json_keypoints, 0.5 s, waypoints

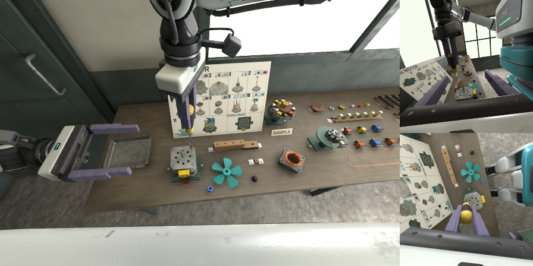R 406 25 1057, 0 0 -100, -94 35 0, 28. L 330 174 1038, 8 -100 -5, -100 -8 0, 112. Base. Head -1 54. Camera 143 -1 1354, 59 -1 -81, -2 -100 0
{"right": {"points": [406.5, 25.2, 1177.4, 428.7, 16.5, 1057.4, 383.4, 33.6, 1057.5]}, "left": {"points": [319.9, 293.8, 1044.0, 263.7, 169.0, 1037.5, 395.7, 179.8, 1037.9]}, "base": [0.0, 0.0, 0.000], "head": [-0.017, 0.942]}

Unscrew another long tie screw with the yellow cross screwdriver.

{"right": {"points": [406.0, 26.1, 1177.7, 406.4, 16.3, 1057.7, 405.8, 36.3, 1057.7]}, "left": {"points": [320.3, 293.8, 1043.6, 263.9, 169.0, 1037.6, 395.9, 179.6, 1037.8]}}
